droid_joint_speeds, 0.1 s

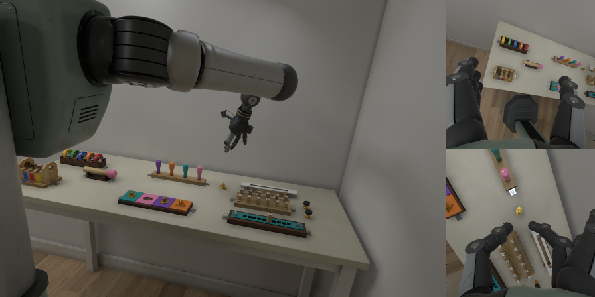R joints 79 57 -78 73 -77 5 130, 623 -390 197, 18 26 -95, 91 -42 6, 25, tips 0 -22 145, 23 102 129, 0 20 146, -23 99 133. L joints 45 122 -27 140 -46 15 -127, 432 382 439, 62 -18 -77, 2 -97 25, 126, tips 0 76 145, 23 -74 147, 0 -74 147, -23 -74 147. Torso joints 813. Base. Camera -411 -427 520, 95 6 -30, 9 -99 9

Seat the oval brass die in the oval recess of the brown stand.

[0.11, 0.01, -0.44, 0.04, 0.32, 0.14, 0.09, 0.80, 0.000, 0.000, 0.000, 0.000, 0.000, 0.000, 0.000, 0.000, 0.000, 0.000, 0.000, 0.000, 0.00, 0.00, -0.01, 0.00, 0.00, 0.00, 0.00, 0.00, 0.000, 0.000, 0.000, 0.000, 0.000, 0.000, 0.000, 0.000, 0.000, 0.000, 0.000, 0.000, 0.002, 0.000, 0.000, 0.00]
